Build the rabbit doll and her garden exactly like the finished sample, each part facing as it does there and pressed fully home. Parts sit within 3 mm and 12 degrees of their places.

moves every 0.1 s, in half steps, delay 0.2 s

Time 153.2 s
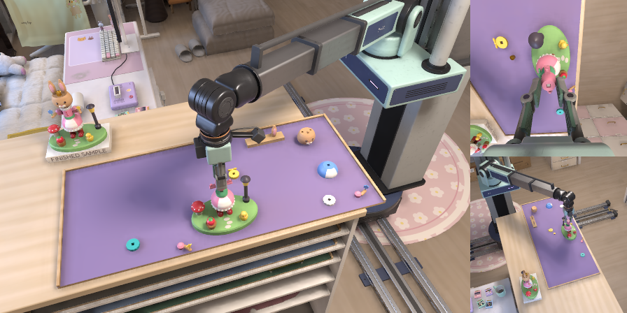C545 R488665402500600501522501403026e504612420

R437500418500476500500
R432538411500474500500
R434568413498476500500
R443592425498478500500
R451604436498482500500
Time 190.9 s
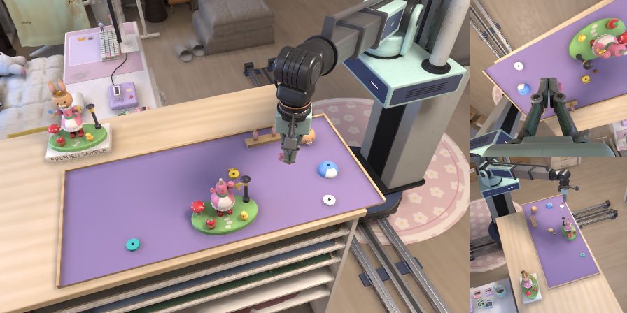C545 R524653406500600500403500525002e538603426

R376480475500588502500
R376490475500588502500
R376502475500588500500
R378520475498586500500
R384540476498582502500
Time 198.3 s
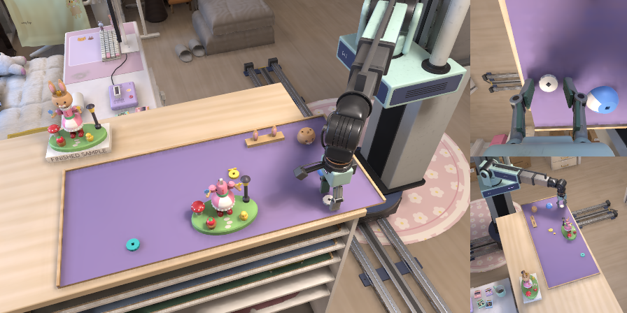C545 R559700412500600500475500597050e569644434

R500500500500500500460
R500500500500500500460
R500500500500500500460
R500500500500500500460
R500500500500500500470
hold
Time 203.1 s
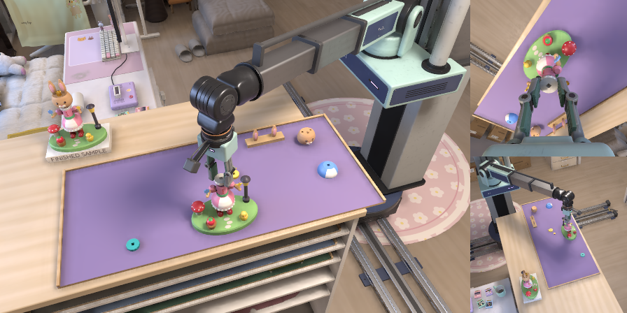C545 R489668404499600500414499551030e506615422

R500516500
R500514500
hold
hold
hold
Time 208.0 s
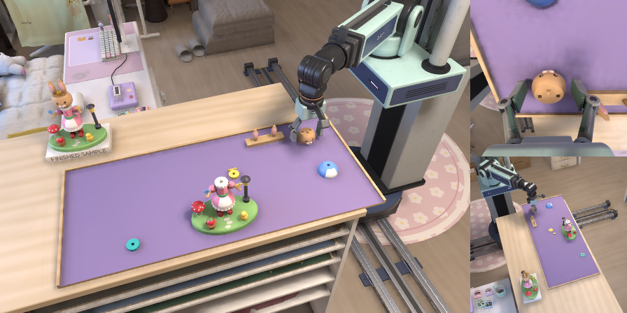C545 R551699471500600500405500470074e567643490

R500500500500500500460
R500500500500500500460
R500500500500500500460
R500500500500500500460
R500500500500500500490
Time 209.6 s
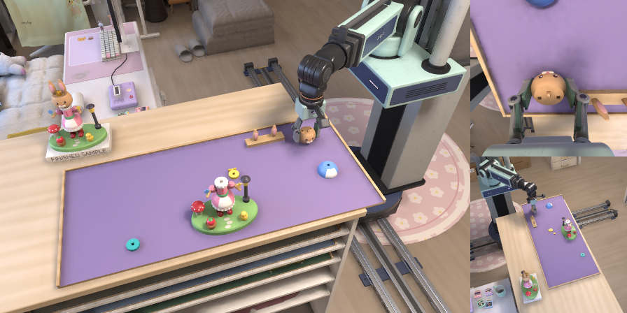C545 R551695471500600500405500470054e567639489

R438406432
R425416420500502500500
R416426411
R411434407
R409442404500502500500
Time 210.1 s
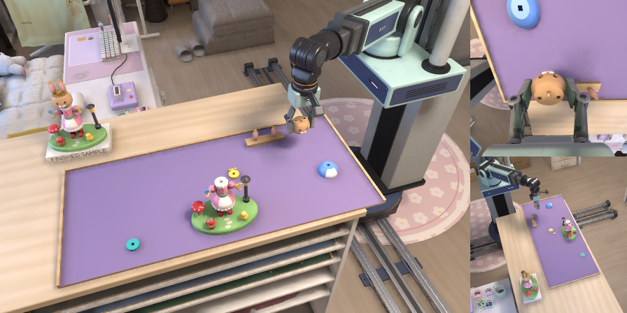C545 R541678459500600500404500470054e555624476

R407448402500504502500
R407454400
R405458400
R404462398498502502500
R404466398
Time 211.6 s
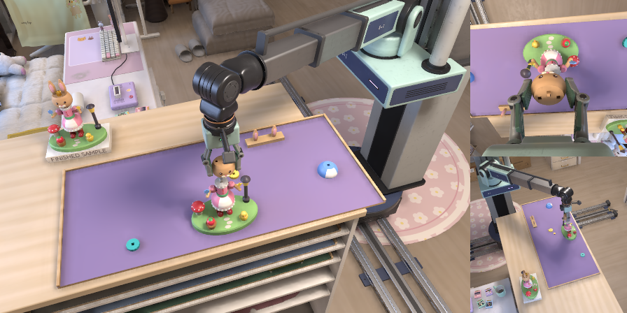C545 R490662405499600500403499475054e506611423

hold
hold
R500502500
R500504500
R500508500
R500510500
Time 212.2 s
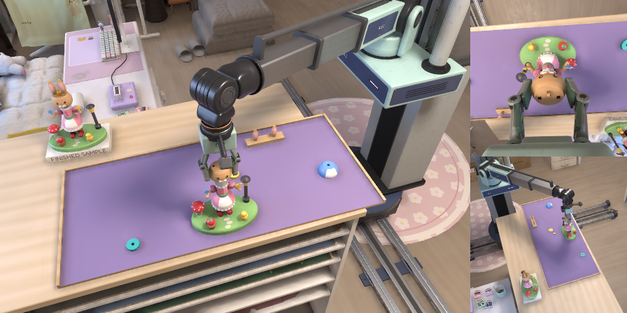C545 R489664404499600500403499475054e506611423

R500512500
R500514500
R500516500
R500520500
R500522500
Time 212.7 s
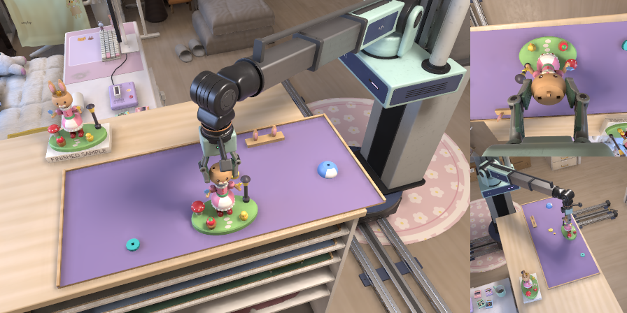C545 R489665404499600500403498475054e506613423

R500524500
hold
R500516500
hold
hold
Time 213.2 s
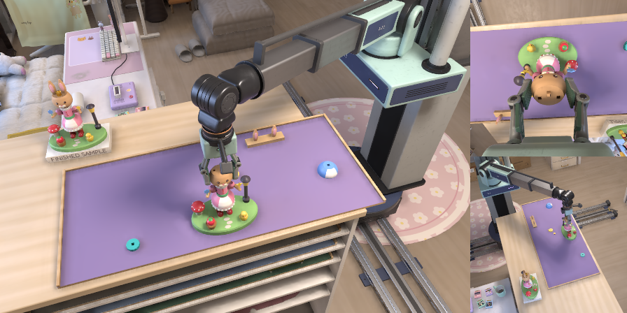C545 R489667404498600499403498475055e506615423

R500508500
R500500500
R500498500
R500498500500500500512
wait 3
R500500500
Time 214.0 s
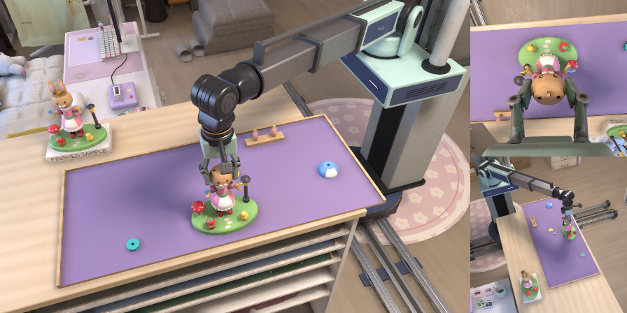C545 R489667404498600499403498475062e506614423

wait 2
R500480500
R500458500
R500426504500504500500
R499410512500508500500
R497420528500516500500
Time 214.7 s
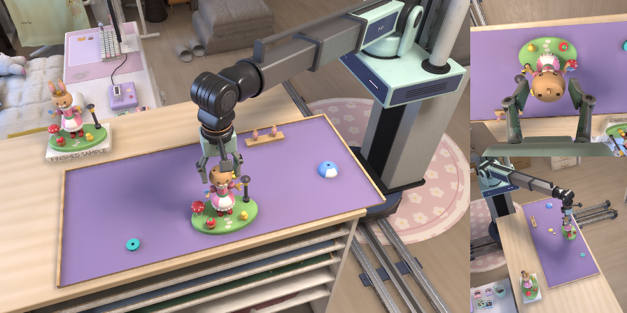C545 R489663404498600499403498475067e506610423

R495446544500524500500
R495498562500534498500
R493544574500542498465
R492586580500546498500
R491612577500544498500
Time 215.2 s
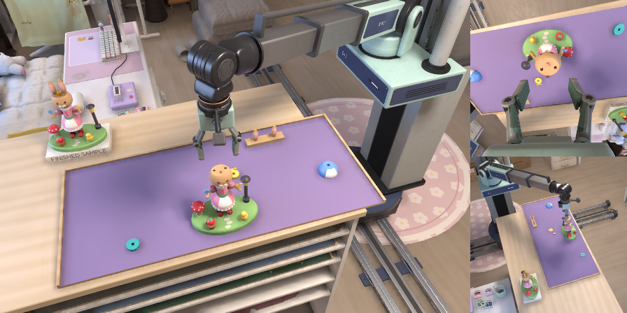C545 R488652411499600499401499489067e505603431

R491626571500540498500
R492634564500536498500
R496634552500530500500
R497628540500524500500
R497608528500516500500
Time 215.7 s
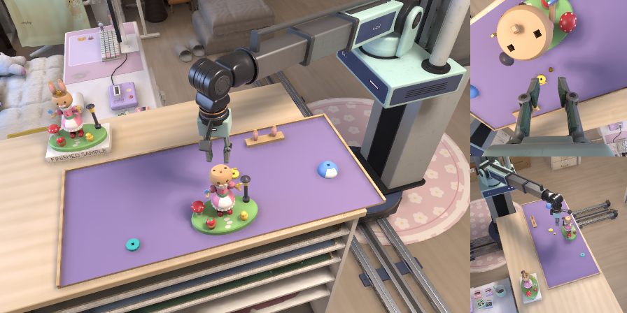C545 R487678427500600500402500520032e504624444

R498582516
R499550508
hold
hold
hold
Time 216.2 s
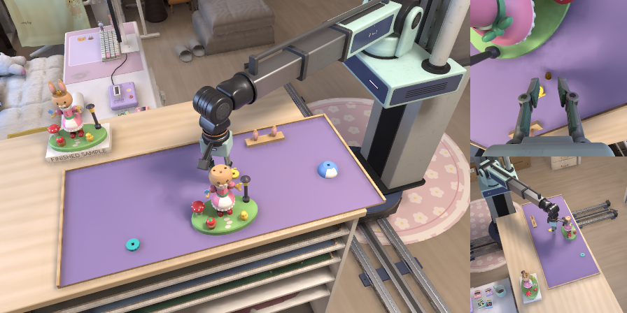C545 R486694430500600500404500527032e504638447

hold
R502510498
R502520498
R500532498
R500534498
R500528500
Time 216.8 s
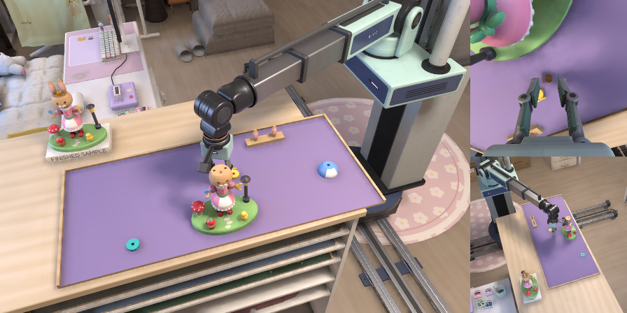C545 R486696430500600500404500527032e505640447

R500520500
hold
hold
R500502500
R500500500500500500468
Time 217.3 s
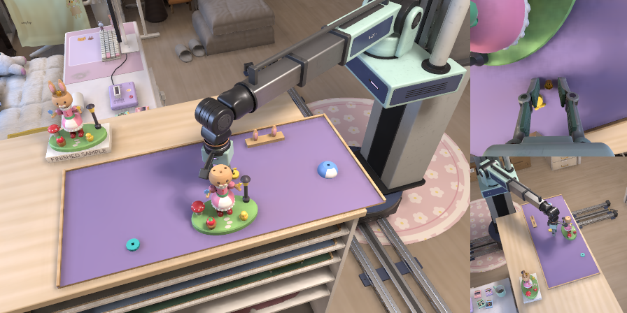C545 R486700430500600500404500527032e505644447

hold
hold
hold
hold
hold
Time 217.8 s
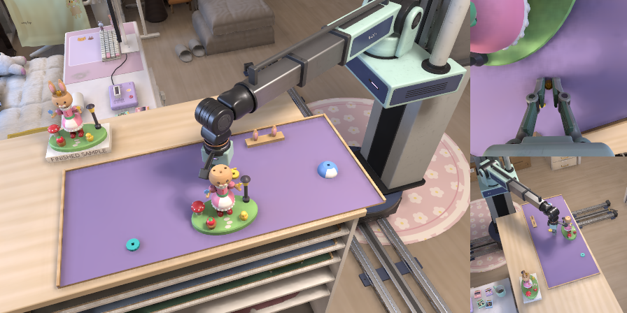C545 R486700430500600500404500527012e505644447

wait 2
R500482500
R500458498500502500500
R501422492500504500500
R502396484502506500500
R503376472500510500500
R505366462500516500500
R506362452500520500500
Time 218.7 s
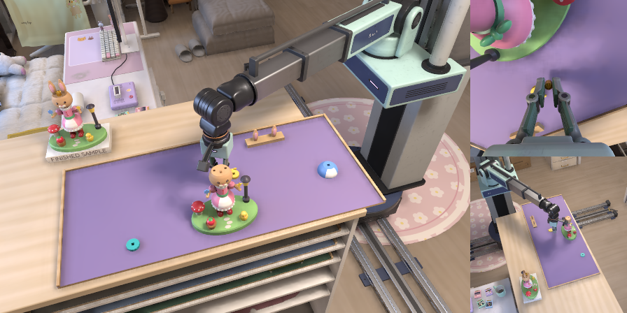C545 R486688429500600500404500529012e505631445

R507362442500524500500
R508368432500528498500
R509374425500532498500
R510392419500534498500
R510414419500534500500
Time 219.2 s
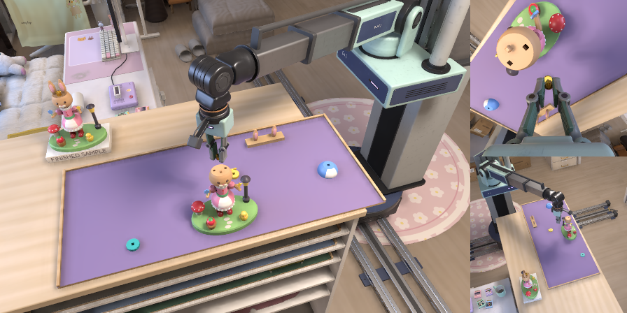C545 R488661418500600500410500543012e505607434

R509458429500530500500
R507500440500526500500
R503534462
R501546478
R501538492500504500500
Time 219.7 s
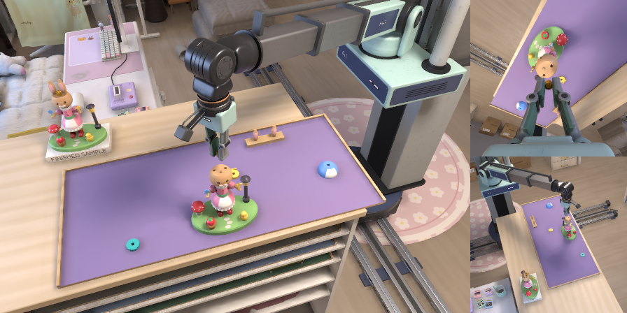C545 R489650404500600500421500561012e505600421

hold
hold
hold
hold
R500502500498498500500
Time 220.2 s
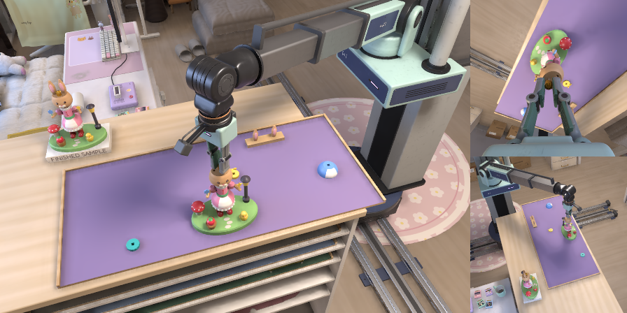C545 R490655402500600500423500563012e505604420

R500504500
R500508500
R500510498
R500512498
R500512500
hold
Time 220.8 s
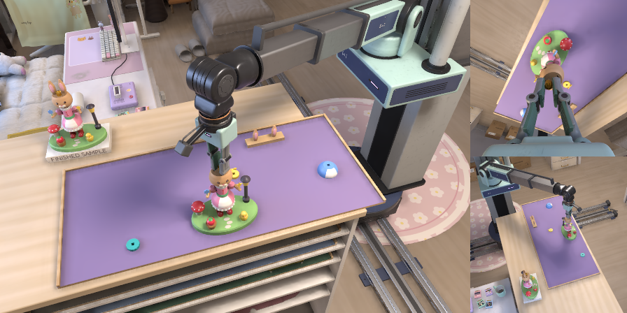C545 R490656402500600499422501563012e505605421

hold
hold
hold
R500504500
R500506500
R500508500
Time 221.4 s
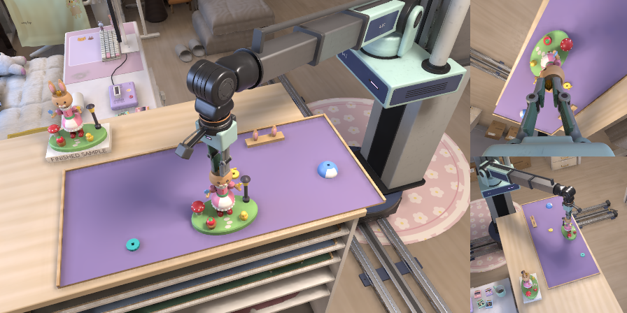C545 R490658402500600499422501563012e505606421

R500510500
R500512500
R500514500
hold
hold
R500508498
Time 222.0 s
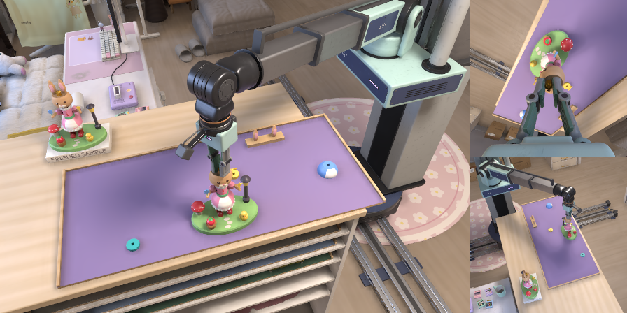C545 R490658402500600499422501563012e505607421

R500504500
R500502500
R500500500500500500512
hold
hold
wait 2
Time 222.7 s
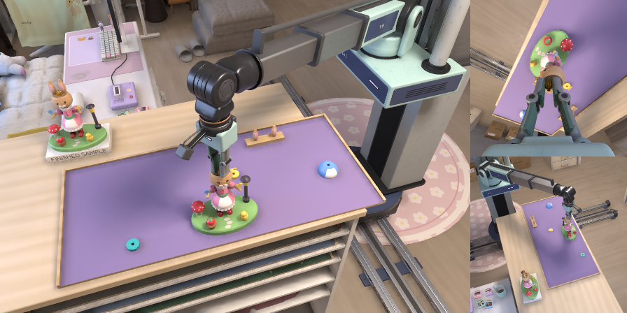C545 R490658402500600499422500563023e506607421

hold
R500482500
R502468502
R506458519500506500500
R513462540500512500500
R524476571500520500500
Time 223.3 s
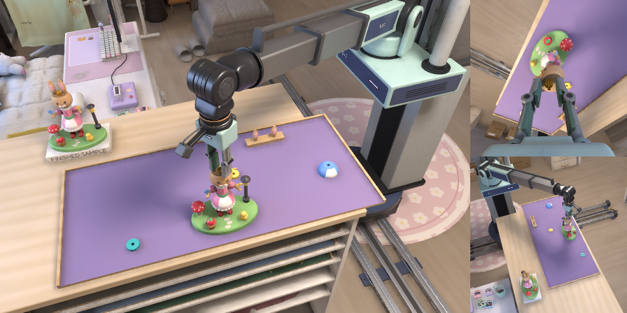C545 R490655402500600499422501563025e506603421

R532488599500526500505
R540504618500530500500
R543516626500532500500
R543526628502534500500
R543532626502534500500
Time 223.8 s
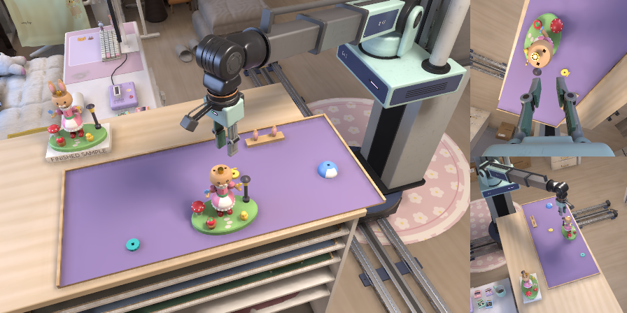C545 R495652418500600499433501574030e512602439

R541538626502534500500
R542544624500532500500
R542550622500532500500
R542558620500532498500
R541568614502530498500
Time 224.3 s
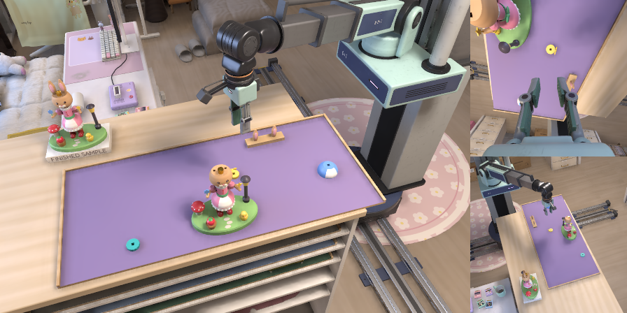C545 R503659444500600499451500587030e522609463

R537576607502528500500
R531584590502524500500
R525588576500520500500
R516580550500514500500
R511564529
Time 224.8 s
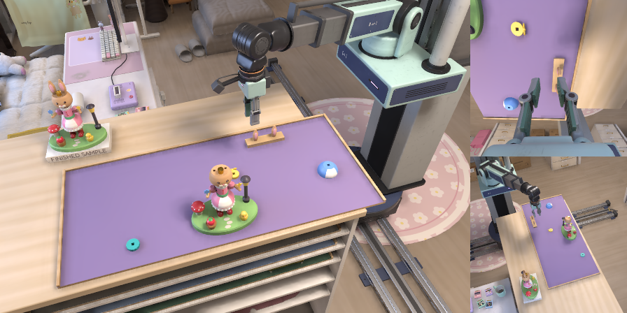C545 R511673465500600500470500595030e530623482

R505540513
hold
hold
hold
hold
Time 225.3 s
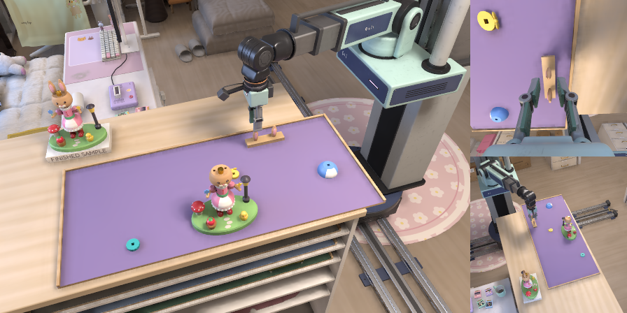C545 R512684470500600500474500597030e532630486

R498508500500498500500
R498518500500494500500
R498532500
R500542500
R500542500
R500536500
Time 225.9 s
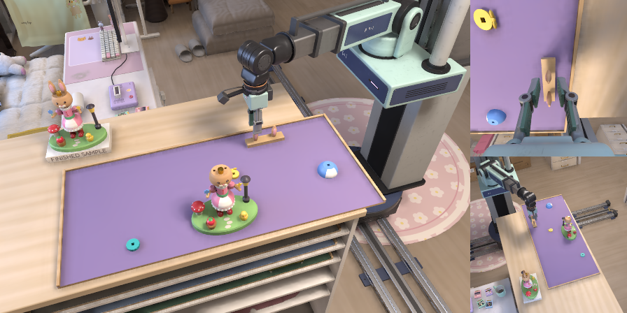C545 R512688470500600500472500596030e532634486

R500526500
R500518500
hold
hold
hold
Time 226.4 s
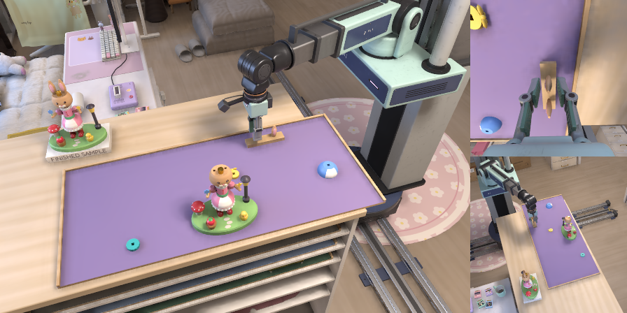C545 R512693470500600500472500596030e532638486

R500500500500500500471
hold
hold
hold
hold
hold
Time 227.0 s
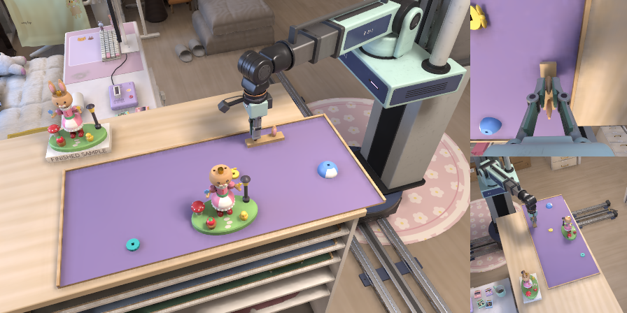C545 R512693470500600500472500596011e532638486

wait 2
R500480500
R500458498
R495424489
R491400477
R481386453
R474384432
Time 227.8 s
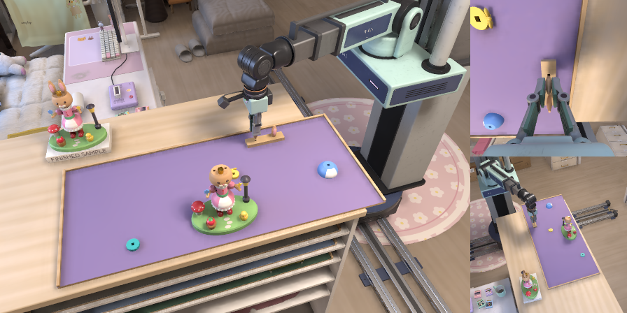C545 R512686469500600500472500596011e531630484

R464390413
R460400398502502500500
R455410388
R452420381500502500500
R450428377
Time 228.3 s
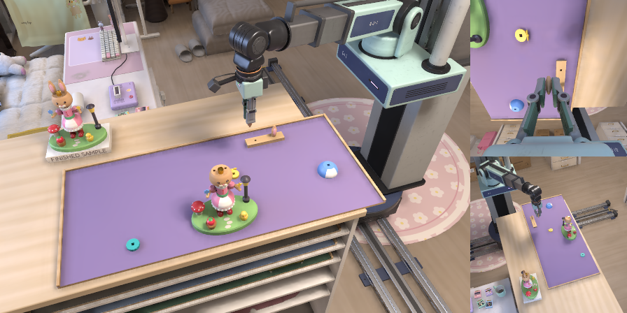C545 R506664455500600500472499596011e523611468

R449438375498502500500
R449444371
R447450369500502500500
R448460367500502500500
R447470369
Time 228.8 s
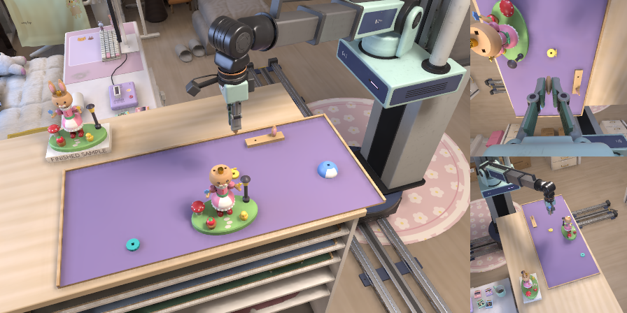C545 R496651430500600500473500596011e512599444

R452488383
R461504403
R475522437
R486534466
R493530487
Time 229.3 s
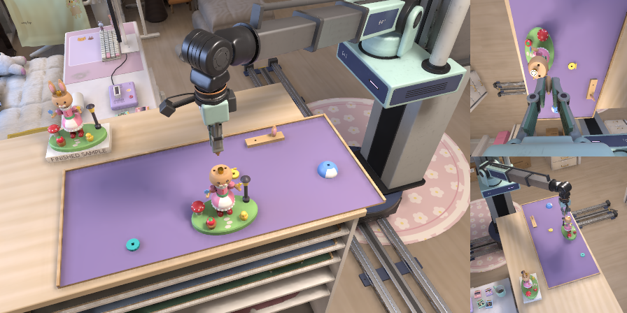C545 R487647406500600501474499597011e503597423

hold
hold
hold
hold
R500502500
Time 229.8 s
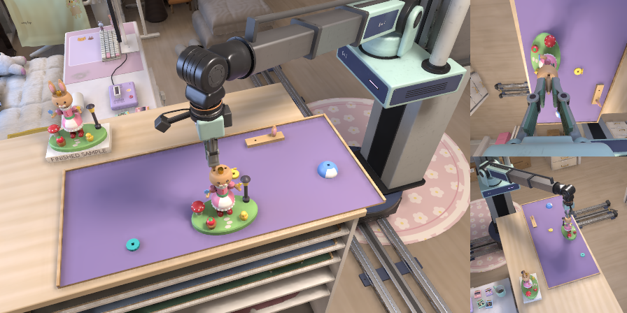C545 R486651403500600500474500597011e502600421

R500504500
R500508500
R500510500
R500510500
R500510500
R500508500
